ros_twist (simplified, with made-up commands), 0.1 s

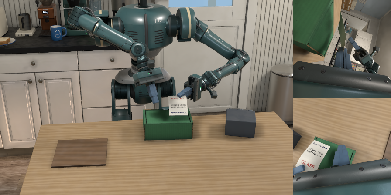R 585 -12 1035, 47 23 -85, 45 -89 0, 0. L 488 107 1004, 62 -78 -10, 14 -2 99, 0. Base. Camera 1940 -184 1655, -91 9 -41, 11 99 -1

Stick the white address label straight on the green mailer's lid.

right_twist: {linear: {x: 0.000, y: 0.000, z: 0.000}, angular: {x: 0.00, y: 0.00, z: 0.00}}
right_gripper: {position: 0.000}
left_twist: {linear: {x: 0.005, y: -0.060, z: -0.008}, angular: {x: 0.04, y: -0.01, z: 0.13}}
left_gripper: {position: 0.000}
cmd_vel: {linear: {x: 0.000, y: 0.000}, angular: {z: 0.00}}
